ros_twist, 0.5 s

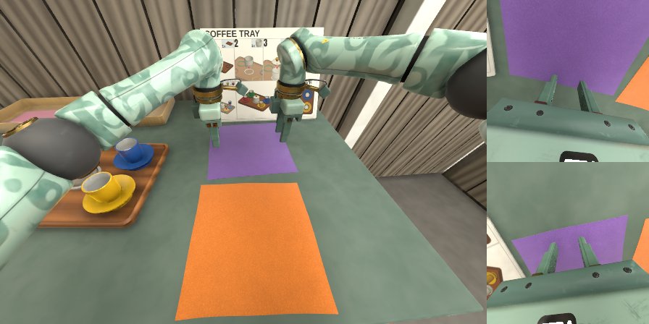R 672 -166 43, -1 0 -100, -100 -2 1, 40. L 669 35 44, 0 -1 -100, -100 -2 0, 40. Base. Head -6 46. Camera 272 -8 343, 69 -7 -72, -10 -100 0

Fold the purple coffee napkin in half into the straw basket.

right_twist: {linear: {x: 0.001, y: 0.001, z: -0.038}, angular: {x: 0.00, y: 0.01, z: 0.00}}
right_gripper: {position: 0.040}
left_twist: {linear: {x: 0.003, y: 0.002, z: -0.039}, angular: {x: 0.00, y: -0.01, z: 0.01}}
left_gripper: {position: 0.040}
cmd_vel: {linear: {x: 0.000, y: 0.000}, angular: {z: 0.000}}
head: {pan: 0.00, tilt: 0.00}
